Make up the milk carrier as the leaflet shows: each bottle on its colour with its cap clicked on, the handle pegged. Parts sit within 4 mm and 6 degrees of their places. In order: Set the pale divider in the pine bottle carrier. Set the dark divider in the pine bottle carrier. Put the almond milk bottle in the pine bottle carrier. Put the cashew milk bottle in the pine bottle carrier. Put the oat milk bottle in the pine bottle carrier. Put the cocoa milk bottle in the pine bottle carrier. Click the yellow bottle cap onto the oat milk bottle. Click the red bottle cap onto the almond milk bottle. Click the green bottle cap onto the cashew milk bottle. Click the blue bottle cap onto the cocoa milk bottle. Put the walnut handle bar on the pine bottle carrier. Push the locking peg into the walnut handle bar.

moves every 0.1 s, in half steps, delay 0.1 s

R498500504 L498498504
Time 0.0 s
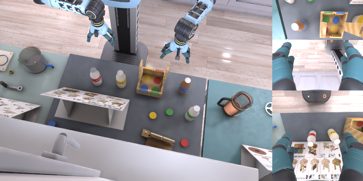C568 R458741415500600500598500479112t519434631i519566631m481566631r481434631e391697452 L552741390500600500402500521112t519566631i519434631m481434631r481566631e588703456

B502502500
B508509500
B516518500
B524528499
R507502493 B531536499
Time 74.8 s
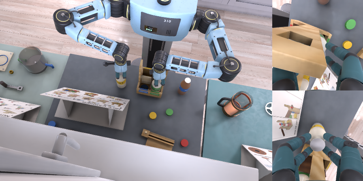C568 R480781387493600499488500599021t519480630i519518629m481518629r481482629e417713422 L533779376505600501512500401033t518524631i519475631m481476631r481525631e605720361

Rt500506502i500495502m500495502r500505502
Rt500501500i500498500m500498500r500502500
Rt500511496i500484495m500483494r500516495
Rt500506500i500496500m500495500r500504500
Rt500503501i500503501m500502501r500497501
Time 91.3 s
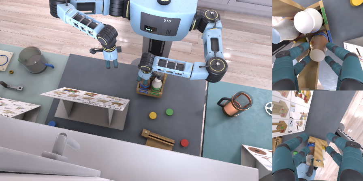C568 R472746385500600500488500599040t518472631i519528631m481528631r481472631e415700435 L516779379503599511446511417036t519526631i519474631m481475631r481526631e590719360

Lm500501500
hold
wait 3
L502488502
L502472502
R508504497t500497500i500503500m500503500r500497500 L502442502
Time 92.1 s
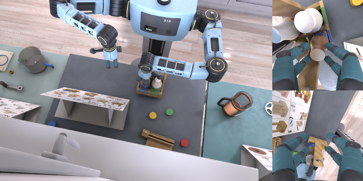C568 R472746385500600500488500599040t518472631i519528631m481528631r481472631e415700435 L516779380503599511445511417033t519524631i519475631m481475631r481524631e590718360

R517514490 L502412500
R531532475 L504386498t500507500i500493500m500494500r500507500
R547550461 L509372493
R562566449 L523400473500500500500
R574576440 L543458441498500500500m500497500
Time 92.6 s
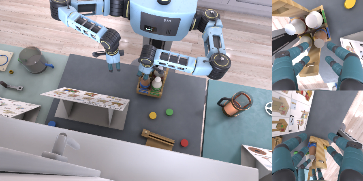C568 R476750382500600500488500599045t518469631i519530631m481530631r481469631e417700429 L517761379503599511446510417042t519529631i519471631m481472631r481528631e591711361

R578582435 L560518415i500499500
R580584433 L568554399496500500500
R578586435 L571566398496500502500
R578586437e570524418 L568570399494500501500
R576586436 L568572401
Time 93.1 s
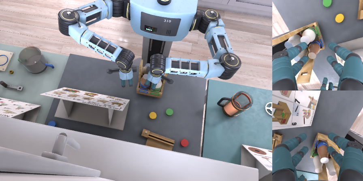C568 R491767368499600501488499599045t518469631i519531631m481531631r481469631e428702410 L527762363502600510445509417046t519531631i519469631m481469631r481531631e602712361

R576584434 L568572399494500499500
R576584434 L568572399494500501500
R578584435 L568572399
R578586435 L568570399494500501500
R576584434 L568572399494500499500
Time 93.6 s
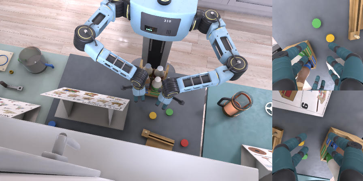C568 R509787352499600501488499599045t518469631i519531631m481531631r481469631e450712392 L543778339501600507445507417046t519531631i519469631m481469631r481531631e614721363

R574582436 L568570399492500499500
R570578440 L568570399
R562570449 L568570399492498501500
R552558456 L566570399
R540544466 L564570401492500501500
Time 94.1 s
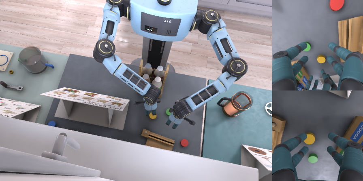C568 R522802340499600502488498599045t518469631i519531631m481531631r481469631e466723386 L556792320501600505445504416046t519531631i519469631m481469631r481531631e615726364

R527532475 L562568405
R516520486 L554560414492500501500
R507510495 L547550427
L537540444
L527528461
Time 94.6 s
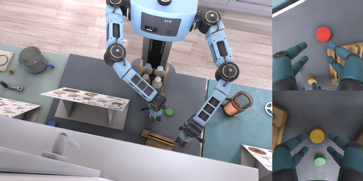C568 R528809335500600501488499599045t518469631i519531631m481531631r481469631e477729386 L568805300499600502446502416046t519531631i519469631m481469631r481531631e608732363

L515518476
L507508489
hold
hold
hold
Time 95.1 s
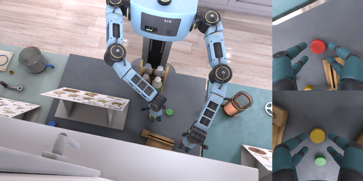C568 R529809335500600500488500599045t518469631i519531631m481531631r481469631e477729386 L572810294499600501446500416046t519531631i519469631m481469631r481531631e602735362

L498498504498500500500
hold
R496500502
hold
hold
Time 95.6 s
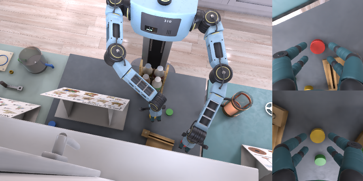C568 R528809335500600500488500599045t518469631i519531631m481531631r481469631e476729386 L572810294499600500446500416046t519531631i519469631m481469631r481531631e603735362

hold
R496510504
R496522504
R496536504
R496540504i500499500m500499500r500501500
R496536502t500505499i500492498m500492498r500508498
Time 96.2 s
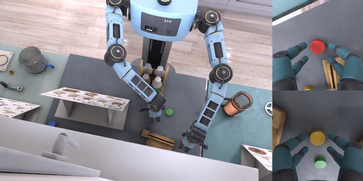C568 R528814335500600500488500599045t518469631i519531631m481531631r481469631e478732386 L572810294499600500446500416046t519531631i519469631m481469631r481531631e603735362

R498528504t500503500i500498500m500497500r500503500
Rt500507499i500490498m500490498r500510498
Rt500500501i500502501m500502501r500498501
hold
Rt500504501i500496501m500496501r500504501
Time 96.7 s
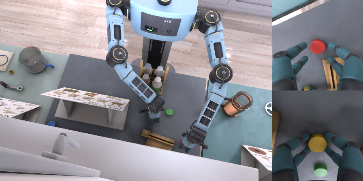C568 R528818335500600500488500599035t518474631i519525631m481525630r481475631e478734387 L572810294499600500446500416046t519531631i519469631m481469631r481531631e603735362

Rt500504499i500496499m500496499r500504499
Rt500512496i500481494m500481494r500519494
Rt500505500i500495500m500495500r500505500
Rt500500501i500499500m500499500r500501500
Rt500510497i500483494m500484494r500518494
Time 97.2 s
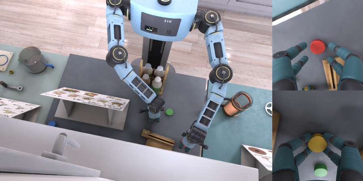C568 R528818335500600500488500599025t518479631i519520631m481520630r481479631e478734387 L572810294499600500446500416046t519531631i519469631m481469631r481531631e603735362

Rt500521490i500467483m500467483r500534483
Rt500526486i500461476m500461476r500540475
Rt500524488m500463477
Rr500537477
Ri500463477
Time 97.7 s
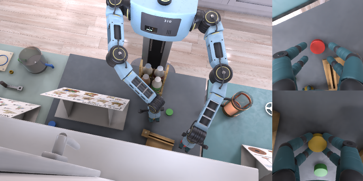C568 R528818335500600500488500599019t520483629i519518630m481517630r481483630e478734387 L572810294499600500446500416046t519531631i519469631m481469631r481531631e603735362

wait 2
R497480506
R497460510
R495428524
R493404539
R493384556
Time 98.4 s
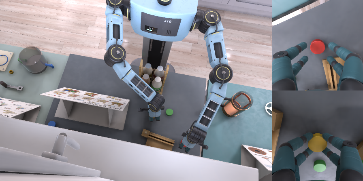C568 R527811337500600499488500599019t520483629i519518630m481517630r481483630e473728386 L572810294499600500446500416046t519531631i519469631m481469631r481531631e603735362

R492376566
R492374572e448418510
R489374573
R489376575
R489378577
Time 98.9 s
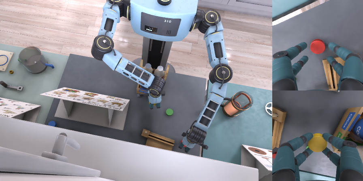C568 R526785350500600498488502599019t520483629i519518630m481517630r481483630e460710388 L572810294499600500446500416046t519531631i519469631m481469631r481531631e603735362

R490384585
R489390593t498522490i501463477m501464478r501537477
R488398603
R487402607506498503500i501463477m501464478r501537477
R487410613i501463477m501464478r501537477
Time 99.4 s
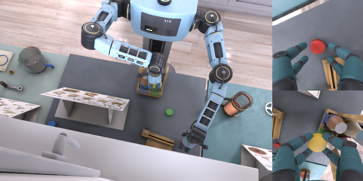C568 R524762368500600499488501599019t520483629i519518630m481517630r481483630e451697395 L572810294499600500446500416046t519531631i519469631m481469631r481531631e602735362

R486422617i501463477m501464478r501537477
R485452623i501463476m501464477r501537476
R485490623i501463476m502464477r501537476e475476527
R487544593i502463476m502464477r502537476
R491584557i502463476m502464477r502537476
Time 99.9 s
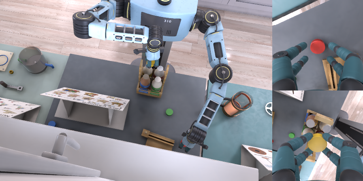C568 R521751392499600499487500599019t520482629i519518630m481517630r481483630e446691401 L572810294499600500446500416046t519531631i519469631m481469631r481531631e602735362

R497598524i502463476m502464477r502537476
R499590508i502463476m502464477r502537476
R500568504i502463476m502464477r502537476
R499548506i502463476m502464477r502537476
R499526506i502463476m502464477r502537476
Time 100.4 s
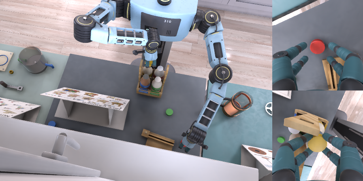C568 R520769397499600501487499599019t520482629i519518630m481517630r481483630e447697397 L572810294499600500446500416046t519531631i519469631m481469631r481531631e603735362

Rt498521490i502463476m502464477r502537476
Ri502463476m502464477r502537476
Ri502463476m502464477r502537476
Ri502463476m502464477r502537476
Ri502463476m502464477r502537476
R500502502i502463476m502464477r502537476
R500506500i502463476m502464477r502537476
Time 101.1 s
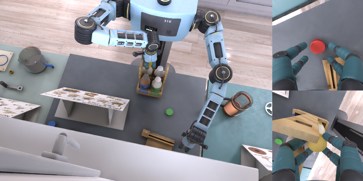C568 R520771397499600501487499599019t520482629i519518630m481517630r481483630e447698397 L572810294499600500446500416046t519531631i519469631m481469631r481531631e602735362

R498512500i502463476m502464477r502537476
R498514500i502463476m502464477r502537476
R498514502i502463476m502464477r502537476
R500514502i502463476m503464477r503537476
R500514502i503463476m503464477r503537476
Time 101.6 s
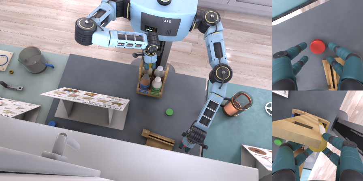C568 R520774397499600501487499599019t520482629i519518630m481517630r481483630e447699396 L572810294499600500446500416046t519531631i519469631m481469631r481531631e602735362

R500514502t498521491i503463476m503464477r503537476
R500514502i503463476m503464477r503537476
R500514504i503463476m503464477r503537476
R500514504i503463476m503464477r503537476
R500514504i503463476m503464477r503537476
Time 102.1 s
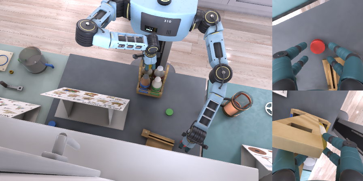C568 R520777397499600501487499599019t519482629i519518630m481517630r481482630e448700396 L572810294499600500446500416046t519531631i519469631m481469631r481531631e602735362

R500514502i503463476m503464477r503537476
R500516502i503463476m503464477r503537476
R498520502i503463476m503464477r503537476
R500500500t499523489i500464478m500465478r500536477
R500498502
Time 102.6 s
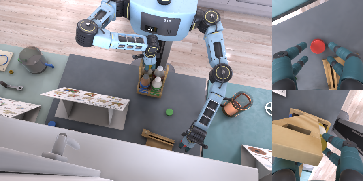C568 R520778397499600501487499599019t519482629i519517629m481517629r481483630e448701396 L572810294499600500446500416046t519531631i519469631m481469631r481531631e602735362

hold
R500500502
hold
hold
Rt499519492i500469484m500470484r500530484 L500510504
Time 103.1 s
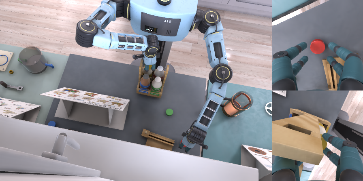C568 R520778397499600501487499599019t520482629i519518630m481517629r481483630e448701396 L572810294499600500446500416046t519531631i519469631m481469631r481531631e602735362

Rt500507497i500487495m500488495r500513495 L500522504
Rt500499500i500501500m500501500r500499500 L500534504
Rt500497500i500503500m500503500r500497500 L500538504t500499500i500501500m500501500r500499500
R500500502t499495500i500504500m500504500r500496500 L498532504t500495499i500508499m500508499r500492499
Rt499491501i500507500m500509500r500492500 L500526504t500497500i500503500m500503500r500497500
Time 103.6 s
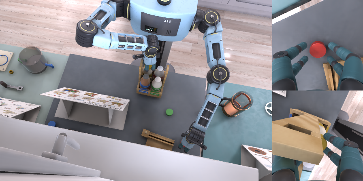C568 R520778397499600501487499599025t520480629i519521630m481520630r481480630e448701396 L572815294499600500446500416045t519531631i519469631m481470631r481530631e600738362

Rt499491502i500509501m500510501r500490501 L498514504t500493499i500510498m500510498r500490498
Rt499495502r500493501 Lt500500501i500499500m500499500r500501500
Ri500503501m500503501r500497501 Lt500501500
Lt500495500i500504501m500504501r500496501
Lt500496499i500503500m500503500r500496500
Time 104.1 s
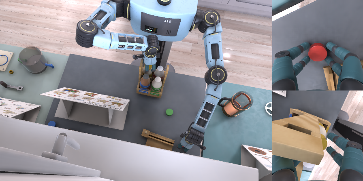C568 R520778397499600501487499599042t519471631i519529631m481529631r481471631e448701395 L572818294499600500446500416035t519526631i519474631m481475631r481525631e598740363

Lt500488497i500518495m500518495r500482495
Lt500496500i500505500m500505500r500495500
Lt500499500i500503499m500503499r500497499
Lt500488496i500519493m500519493r500480492
Lt500477490i500534482m500534482r500465481
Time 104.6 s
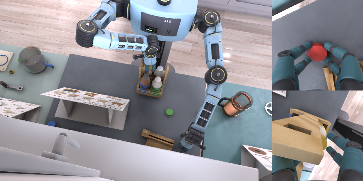C568 R520778397499600501487499599042t519471631i519529631m481529631r481471631e448701395 L572818294499600500446500416024t519520630i519480630m481480630r481520630e598740363

Lt500473486i500539476m500539476r500460475
Lt499475487r500462476
Lt498478489m500536477
Lt498479490i500537477
hold
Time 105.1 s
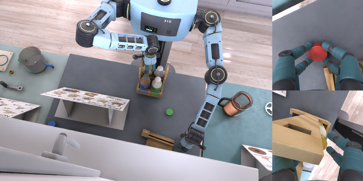C568 R520778397499600501487499599042t519471631i519529631m481529631r481471631e448701395 L572818294499600500446500416018t520516628i519482630m481483630r481518630e598740363

hold
hold
hold
L498496504
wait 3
R498480502 L499480508
R500458502 L497458512
R500424502 L491430529
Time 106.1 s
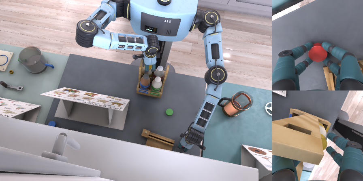C568 R520776396499600501487499599042t519471631i519529631m481529631r481471631e447699396 L571817294500600500446500416018t520516628i519482630m481483630r481518630e601738362

R500398504t500498500i500502500m500502500r500498500 L484412550500502498500
R494378501 L477404576
R484374496500502500500 L471404591
R450398482500506500500 L466406601502500500500
R415432466502510500500 L464408604
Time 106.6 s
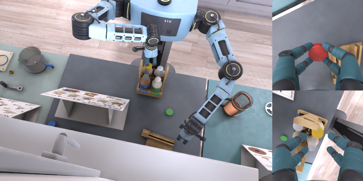C568 R519754396499600500488500599045t519469631i519531631m481531631r481469631e442692403 L567799307501600499445499417018t520516628i519482630m481483629r481518630e617728365

R385464452502512500500 L463408606
R371482447500512500500 L461408606
R368490444500514502500 L462408604t498480491i501537477m501536478r501462476
R370492444500514502500e431530570 L464410604i501537477m501536478r501462476
R370492444500514504500 L465410605i501537477m501535478r501462476
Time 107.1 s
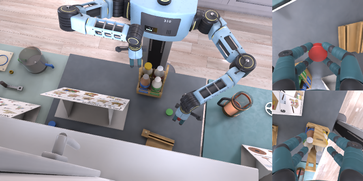C568 R496747385501600501496499600046t519469631i519531631m481531631r481469631e424698417 L560780328500600498445499416018t520517629i519482630m481484629r481518630e626721368

R372492445500514502500 L465410605502500498500t498479490i501537477m501535478r501462476
R369492446500514504500 L465408605i502537477m502535478r502462476
R370492444498514502500 L463408604i502537477m502535478r502462476e486458496
R368494444498514504500 L463410604504500498500i502537477m502535478r502462476e477456493
R370494444498514502500 L463412606i502537477m502535478r502462476e473452493
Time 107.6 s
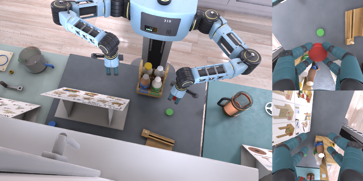C568 R469745373501600501506499600046t519469631i519531631m481531631r481469631e416704428 L552761349501600498445499416018t520517629i519482630m481484629r481518630e625713369

R369494446500514504500 L463428612i502537477m502535478r502462476
R370492444500514502500 L460446620i502537477m502535478r502462476
R370492444500514504500 L457470628t497479490i502537477m502535478r502462476
R370492444498514502500 L456488634502500498500i502537477m502535478r502462476
R370494444498514504500 L456506632i502537477m502535478r502462476
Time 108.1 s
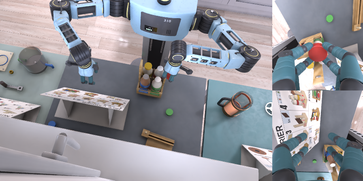C568 R442744361501600501516499599046t519469631i519531631m481531631r481469631e415706430 L544749373501600498445499416019t520517629i519482630m481483629r481518630e617705366

R371494447498514504500 L459526622i502537477m502536478r502462476
R375494447498514504500 L472560587i502537477m502536478r502462476
R383494450498512504500 L484588550i502537476m502536477r502462475
R400494456498512504500 L495598522i502537476m502536477r502462475e485538488
R418494462498510504500 L501588508i502537476m502536477r502462475
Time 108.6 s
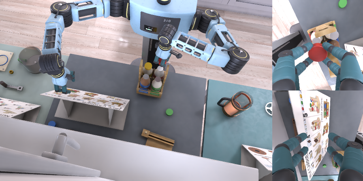C568 R417743351502600501525499597046t519469631i519531631m481531631r481469631e417706425 L537757392503600498445500416019t520517629i519482630m481483630r481518630e606705363

R441494473 L504568504i502537477m502536478r502462476
R458496483500504504500 L504546504i502537477m502536478r502462476
R477498493 L502526504i502537476m502536477r502462475
Li502537476m502536477r502462475
Li502537476m503536477r502462475
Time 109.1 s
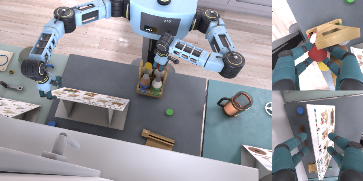C568 R404742345501600501529499596046t519469631i519531631m481531631r481469631e422705417 L537771393502600499445501416019t520517629i519482630m481483630r481518630e605711362

Li503537476m503536477r502462475
R502498502 L504500502i503537476m503536477r503462475
Li503537476m503536477r503462475
L504502502i503537476m503536477r503462475
L504506500i503537476m503536477r503462475
L504510500i503537476m503536477r503462475
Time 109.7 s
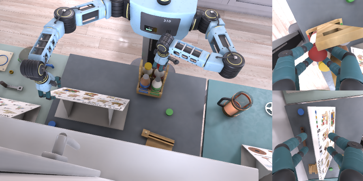C568 R404742345500600500529500596046t519469631i519531631m481531631r481469631e422705417 L537772393502600499445501416019t520517629i519482630m481483630r481518630e605711362

L506512501i503537476m503536477r503462475
L506514501500502502500i503537476m503536477r503462475
L504514500i503537476m503536477r503462475
L502514500i503537476m503536477r503462475
L502514500i503537476m503536477r503462475
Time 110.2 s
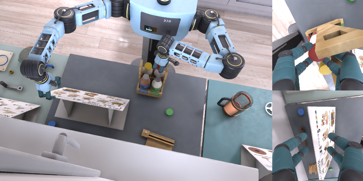C568 R404742345500600500529500596046t519469631i519531631m481531631r481469631e422705417 L537775393501600500445500417019t520517629i519482630m481483630r481518630e606713362

L502514500i503537476m503536477r503462475
L502514502i503537476m503536477r503462475
L502514502i503537476m503536477r503462475
L504514502i503537476m503536477r503462475
L504514502i503537476m503536477r503462475
